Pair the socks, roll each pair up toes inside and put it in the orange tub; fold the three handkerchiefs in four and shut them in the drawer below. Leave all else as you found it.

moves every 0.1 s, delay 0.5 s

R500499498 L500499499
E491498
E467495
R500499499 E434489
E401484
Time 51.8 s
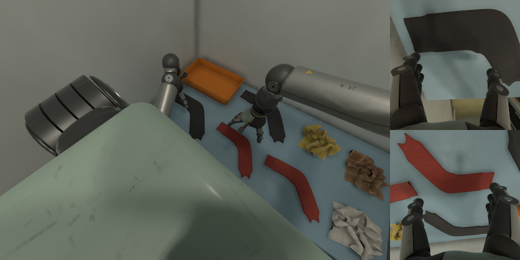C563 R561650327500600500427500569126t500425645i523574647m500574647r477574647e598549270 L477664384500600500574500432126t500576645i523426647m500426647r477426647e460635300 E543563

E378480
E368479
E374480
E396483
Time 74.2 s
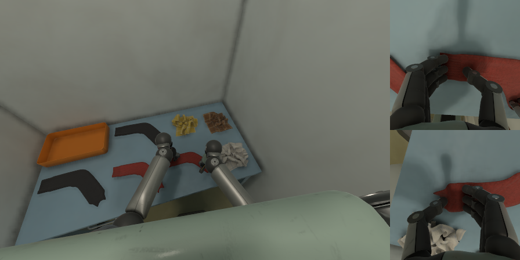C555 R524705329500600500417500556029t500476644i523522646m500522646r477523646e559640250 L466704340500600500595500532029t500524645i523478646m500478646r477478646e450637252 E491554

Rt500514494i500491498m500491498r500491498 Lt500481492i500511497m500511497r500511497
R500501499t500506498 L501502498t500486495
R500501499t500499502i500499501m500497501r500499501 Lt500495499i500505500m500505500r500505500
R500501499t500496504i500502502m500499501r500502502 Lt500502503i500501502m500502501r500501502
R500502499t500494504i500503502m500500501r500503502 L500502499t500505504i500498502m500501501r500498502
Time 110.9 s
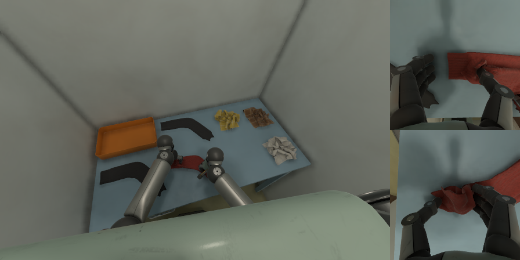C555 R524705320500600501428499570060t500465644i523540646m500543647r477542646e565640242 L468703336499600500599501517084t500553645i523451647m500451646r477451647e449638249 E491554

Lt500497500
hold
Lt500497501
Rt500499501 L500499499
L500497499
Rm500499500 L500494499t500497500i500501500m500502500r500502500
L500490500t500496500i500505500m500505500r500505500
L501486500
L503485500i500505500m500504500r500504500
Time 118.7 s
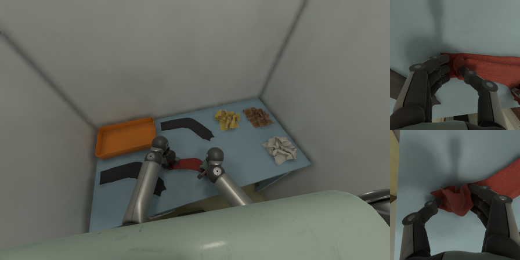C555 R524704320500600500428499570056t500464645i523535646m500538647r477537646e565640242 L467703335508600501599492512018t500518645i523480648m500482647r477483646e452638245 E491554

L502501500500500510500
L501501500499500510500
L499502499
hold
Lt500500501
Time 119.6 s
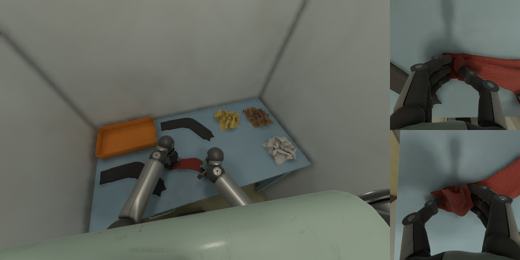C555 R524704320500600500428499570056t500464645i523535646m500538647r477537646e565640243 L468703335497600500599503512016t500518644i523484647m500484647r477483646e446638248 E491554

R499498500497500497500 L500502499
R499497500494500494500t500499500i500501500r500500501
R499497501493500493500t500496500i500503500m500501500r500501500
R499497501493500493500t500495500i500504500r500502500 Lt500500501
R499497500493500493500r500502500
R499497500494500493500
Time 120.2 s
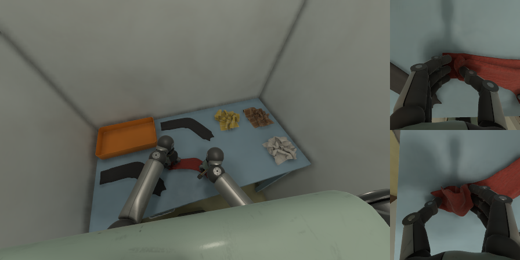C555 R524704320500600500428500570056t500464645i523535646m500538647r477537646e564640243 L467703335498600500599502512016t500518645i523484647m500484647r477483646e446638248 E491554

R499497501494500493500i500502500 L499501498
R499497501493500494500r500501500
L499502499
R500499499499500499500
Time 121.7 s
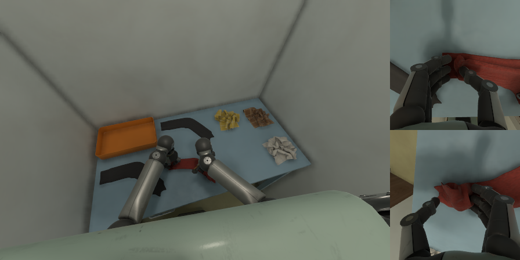C555 R524701320520596481431527567062t500460645i523539647m500540646r477539647e567638264 L468703335498600500599502512016t500518645i523484647m500484647r477483646e446638248 E491554

R504500495i500501500r500501499
R507500492m500499500
R509500491
R509500491
R508500491m500499499
R508500491i500499500r500499500
R509500492
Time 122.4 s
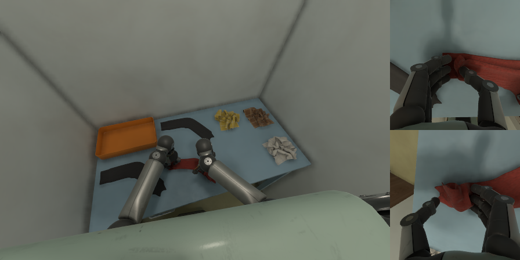C555 R525701319520596481431527567062t500460645i523539646m500539647r477540647e568638263 L468703335497600500599502512016t500518645i523484647m500484647r477483646e446638247 E491554

R508500491
R508500491
R508500491m500498500 Lt500499500
R509500491
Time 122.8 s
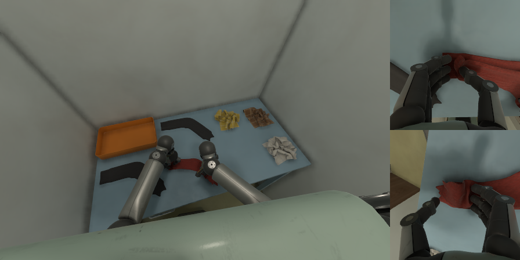C555 R528701316520596481431527567062t500460645i523540646m500539647r477540646e571639260 L467703335497600500599503512016t500518645i523484647m500484647r477483646e446638248 E491554

R509500491
R509501491i500499501
R508500491m500497500
R508500491i500499500
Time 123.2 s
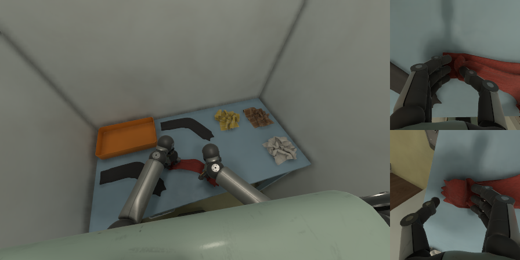C555 R532701312520596481431527567063t500460645i523540646m500540646r477539646e575638257 L468703335497600500599503512016t500518645i523484647m500484647r477483646e446638248 E491554

R509500491
R508500492
R507500492
R504500495m500501500
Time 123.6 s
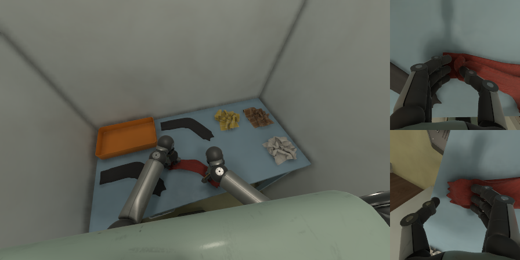C555 R535701309520596481431527567063t500460645i523539647m500540646r477539646e578638253 L467703335497600500599503512016t500518645i523484647m500484647r477483646e446638248 E491554

L499502499
hold
Rm500501501
hold
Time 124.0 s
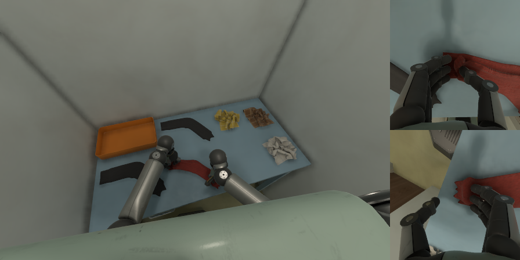C555 R539701306520596481431527567060t500460645i523539647m500537646r477539646e582637250 L467703335497600500599503512016t500517645i523484647m500484647r477483646e446638248 E491554

R499498499500501500500t500502500i500498500m500498500r500498500 L499501498
R499491500503507501500t500505500i500495500m500496500r500495500 L499494498500500499500t500501500
R498484500506513503500 L498486499t500502500i500498500m500498500r500499500
R498484500507516503500i500498500m500498500r500498501 L499484499500500499500t500506500i500494500m500495500r500495500
R498488500507517502500t500511498i500494499m500494499r500495500 L499485498500499499500t500509500i500491500m500491500r500492500
R497492500505517501500t500502500i500499500m500499500r500499500 L499488499t500510500i500490500m500490500r500490500
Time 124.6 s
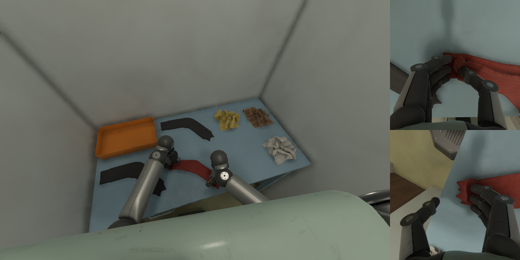C555 R540701305520596481431527567061t500460645i523539647m500538647r477539646e583637249 L467703335497600500599503512016t500517645i523484647m500484647r477483646e446638248 E491554

R497495500503518501500t500499500r500499500 L498491499500500499500t500508500
R497496501502518501500 L497492500
R498496500503518500500 L497492499i500498500
R498496500503518500500 L497492499
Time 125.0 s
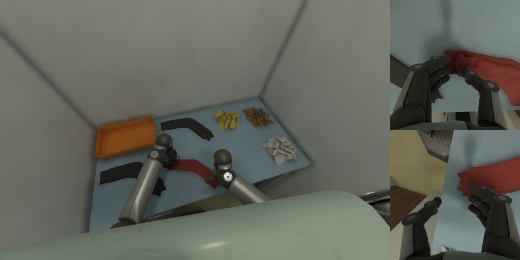C555 R539696305513598486445519581054t500464645i523535647m500535647r477535647e585636247 L467698335499600500599501512021t500520645i523481647m500481647r477481646e447638247 E491554

R498496500503518500500 L497492499
R498496500502518501500 L497493498
R498497499502518501500 L497493498
R497497499503519500500e503499504 L496494499
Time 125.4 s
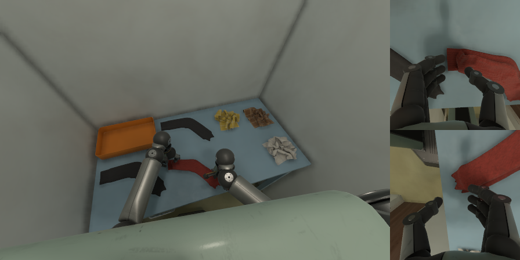C555 R538694306509599488469514594051t500465645i523534647m500534647r477534647e586636246 L466694335500600500599500512038t500529645i523473647m500473647r477473647e448638246 E491554

R497497499503518500500 L495494499
R498498500503518501500 L496495499
R498498499502518501500 L496495499
R498498499502518500500 L495495499
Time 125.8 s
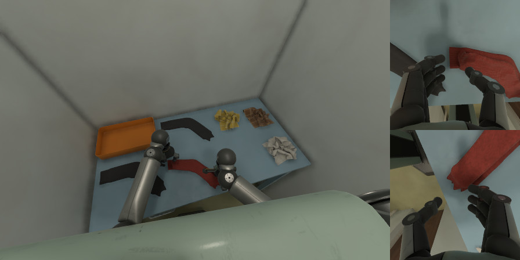C555 R537692306505599490496510599052t500465645i523534647m500534647r477534647e586636246 L465691335500600500599500512039t500530645i523472647m500473647r477472647e448638246 E491554

R497498500503518500500 L495495499
R497498500503518500500 L496496498
R497499500503518501500 L496497498t500501500i500498500m500498500r500498500
R498499500502518501500 L495497499t500505500i500495500m500495500r500495500
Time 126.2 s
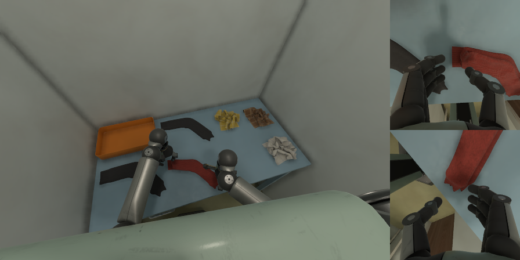C555 R536692306503600493521506598052t500465645i523534647m500534647r477534647e587636246 L464689335500600500599500512039t500530645i523472647m500473647r477472647e448638245 E491554

R498499499502518500500 L495497499t500508500i500492500m500491500r500491500
R497499500502518500500e503499509 L495497499t500508500i500492500
R497500500501518500500 L496498499
R497500500500518500500e497501502 L496498499
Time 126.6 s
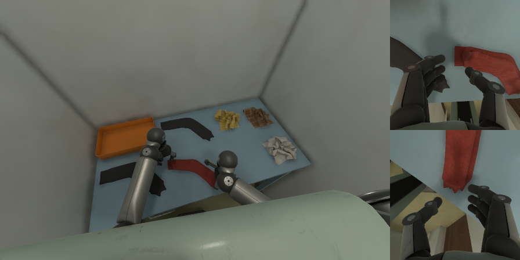C555 R535691307501600497550502587052t500465645i523534647m500534647r477534647e588635247 L462687334500600500599500512039t500530645i523472647m500472647r477472647e448639245 E491554

R497499500500518500500 L495497498
R497499500500518500500 L495497498
R498499501500518500500 L495498499
R497500500500518500500e496501501 L495498499
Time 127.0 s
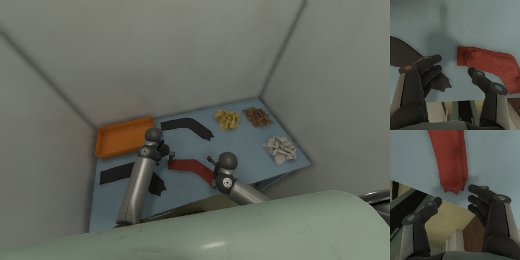C555 R534691307500600500572500570052t500465645i523534647m500534647r477534647e589635249 L459686334500600500599500512054t500536645i523465647m500465647r477465647e447639245 E491554

R497500500500519500500e494502496 L495498499
R497500500500518500500 L495498499
R497500500500518500500 L495498499
R497500501500518500500 L495498499
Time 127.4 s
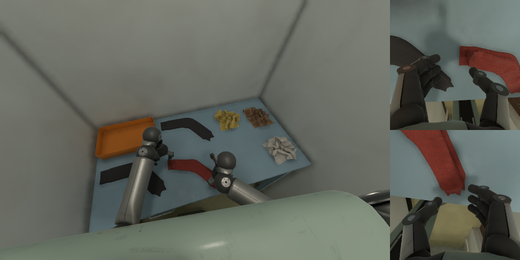C555 R533691308500600500587500550052t500465645i523534647m500534647r477534647e589635250 L458685334500600500599500512057t500538645i523463647m500464647r477464646e447639245 E491554

R497500501500518501500e496502501 L494498499
R497500501500518501500e495502497 L494498498
R497500500500518500500 L494498498
R497500500500518500500 L495499498
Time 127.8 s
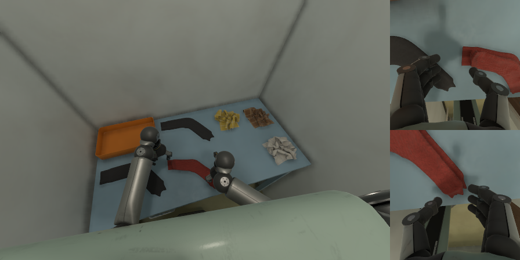C555 R531691308500600500598500520052t500465645i523534647m500534647r477534647e587636250 L455685334500600500599500512057t500538645i523463647m500464647r477464646e447639245 E491554

R497501501500518500500e496501500 L495499499
R497501501500519500500e494502496 L494499499
R497501500500518500500 L494499499
R497502500500518500500 L494499498
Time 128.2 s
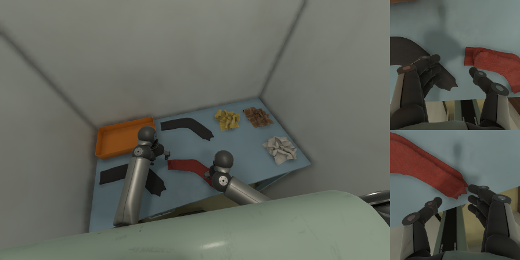C555 R530692309500600499600500492052t500465645i523534647m500534647r477534647e586636251 L453684334500600500599500512057t500538645i523463647m500464647r477464646e447639244 E491554

R497502501500517500500 L494499499
R498500500500510500500e497501500
hold
hold
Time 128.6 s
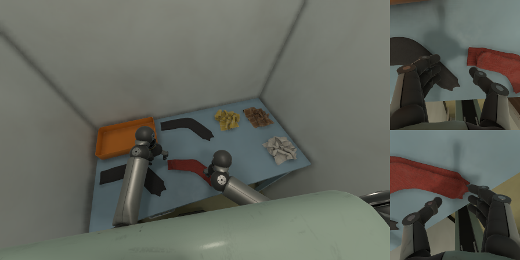C555 R529692309500600499593500464052t500465645i523534647m500534647r477534647e585636251 L451684334500600500599500512057t500538645i523463647m500464647r477464646e447639244 E491554

R500500499500500500500
R500500499
hold
R499499499 L499500499
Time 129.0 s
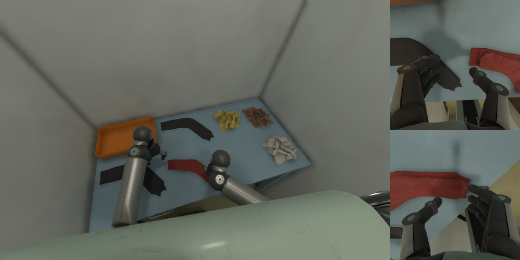C555 R528693310500600499585499447052t500465645i523534647m500534647r477534647e584637252 L449684334500600500599500512057t500538645i523463647m500464647r477464646e446639244 E491554

R498499499 L497500498 B500498500
R496499498 L496499498 B500496500
R495499498 L496499498 B500495500
R495499499 L495499498 B500494500
R493500498 L493499498 B500492500
R491500497 L491499498 B500491500
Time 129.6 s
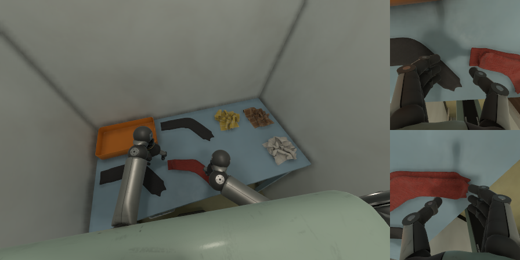C555 R528693310500600499585499447052t500465645i523534647m500534647r477534647e583637252 L449684334500600500599500512057t500538645i523463647m500464647r477464646e446639244 E491554

R490499498 L490499498 B500490500
R489499498 L489499497 B500489500
R488499497 L488499497 B500488500
R487499497 L487499497 B500487500
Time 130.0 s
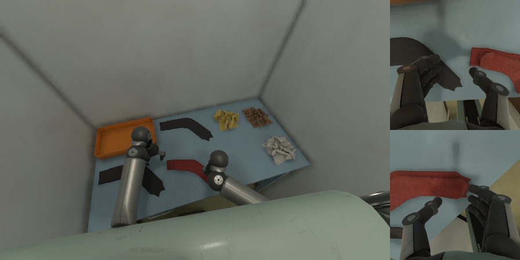C555 R526693310500600499585499447052t500465645i523534647m500534647r477534647e583637253 L447684333500600500599500512057t500538645i523463647m500464647r477464646e446639244 E491554

R487500497 L487500497 B500486500
R486499497 L486500497 B500485500
R485499497 L485499497 B500485500
R485499497 L485499497 B500484500
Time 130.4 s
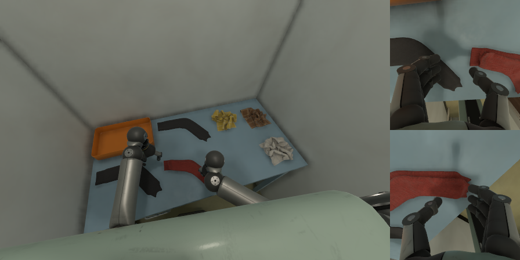C555 R522693309500600499585499447052t500465645i523534647m500534647r477534647e581637255 L442684333500600500599500512057t500538645i523463647m500464647r477464646e446639243 E491554

R484499496 L485499496 B500484500
R483499496 L484499496 B500483500
R484500496 L484499497 B500484500
R484499497 L484499497 B500484500
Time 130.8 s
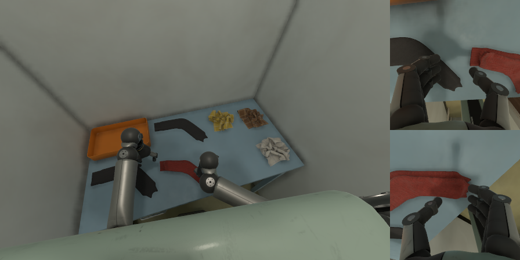C555 R516693308500600499585499447052t500465645i523534647m500534647r477534647e579638258 L436684332500600500599500512057t500538645i523463647m500464647r477464646e445639243 E491554

R484499497 L484499497 B500483500
R484499496 L484499496 B500483500
R485499497 L485499496 B500484500
R485499497 L486499497 B500485500
